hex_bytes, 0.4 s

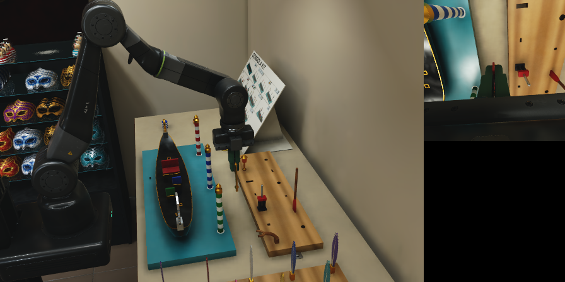R 34 657 996, 1 100 -2, 98 -1 17, 2. Base. Camera 805, -2 50 87, 100 5 0

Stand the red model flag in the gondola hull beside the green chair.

7A43557788078247FEFFF800800800
